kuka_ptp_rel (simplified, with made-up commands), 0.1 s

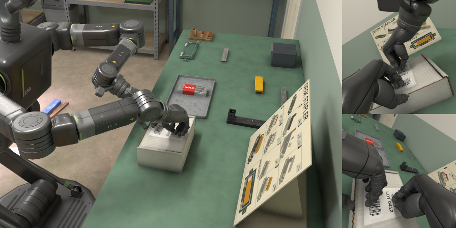R joints 102 31 -89 74 110 -47 -18, 632 -48 89, 1 22 -98, 56 81 18, 0, tips 14 47 120, 23 49 125, 3 48 124, -13 51 122, -27 53 110. L joints 103 17 -96 111 31 -84 105, 553 -39 93, 38 -17 -91, -93 -6 -37, 17, tips 14 -24 126, 21 -55 125, 5 -57 125, -12 -57 122, -27 -55 109. Torso joints 172. Base. Camera 875 -1056 845, -20 81 -56, 97 25 1

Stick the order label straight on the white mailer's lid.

L: PTP_REL {A1 -0.03, A2 -0.04, A3 0.02, A4 0.03, A5 -0.02, A6 -0.08, A7 0.02}
L: GRIP(15.4)
L: SET_thumb({thumb_x 1.1, thumb_y -9.9, thumb_z -1.2})
L: SET_index({index_x 0.0, index_y -2.9, index_z 0.0})
L: SET_middle({middle_x -1.0, middle_y -1.2, middle_z 0.1})
L: SET_ring({ring_x -0.2, ring_y -3.1, ring_z -0.1})
L: SET_little({little_x 0.1, little_y -6.0, little_z 0.0})
